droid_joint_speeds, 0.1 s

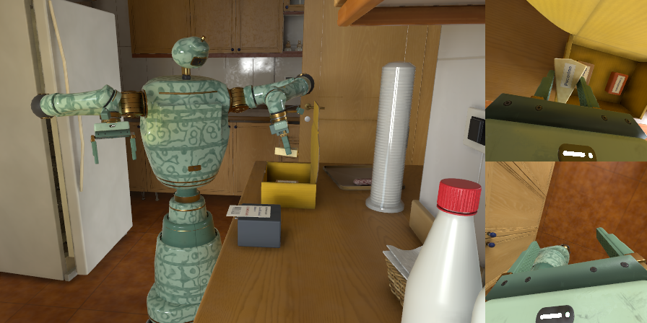R joints 110 86 -91 138 -128 101 -159, 383 -338 151, 34 1 -94, 1 -100 -1, 110. L joints 122 54 -113 118 121 -108 -23, 457 292 138, 16 24 -96, 86 -50 1, 44. Torso joints 321. Base. Camera 1652 -420 451, -89 39 -25, 40 92 0

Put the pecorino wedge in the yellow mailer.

[0.00, 0.00, 0.00, 0.00, 0.00, 0.00, 0.00, 0.00, -0.27, -0.61, 0.01, -0.66, -0.14, 0.04, -0.06, 0.62, 0.000, 0.000, 0.000, 0.00]
